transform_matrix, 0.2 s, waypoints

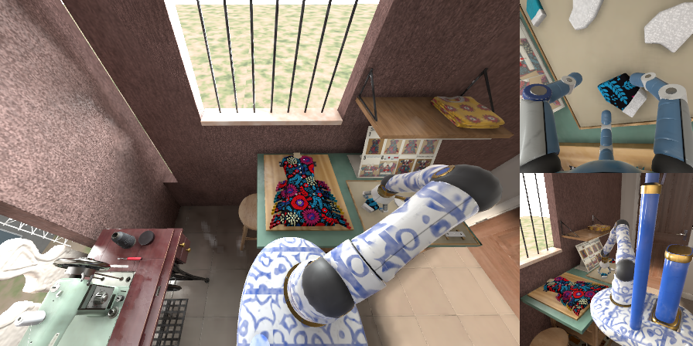R 454 -443 60, 24 -35 -90, -49 76 -43, 78, tips 0 -48 147, 41 23 147, -41 23 146. Base. Head 0 52. Camera 15 151 830, 62 0 -78, 0 -100 0
matrix: -0.835 -0.494 0.244 0.454 -0.551 0.756 -0.354 -0.443 -0.010 -0.430 -0.903 0.060; gripper: 0.078; thumb: 0.000 -0.048 0.147; index: 0.041 0.023 0.147; middle: -0.041 0.023 0.146
base: 0.000 0.000 0.000
head: 0.002 0.900

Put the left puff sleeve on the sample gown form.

matrix: -0.835 -0.492 0.244 0.455 -0.550 0.755 -0.357 -0.444 -0.009 -0.432 -0.902 0.054; gripper: 0.079
head: 0.003 0.900
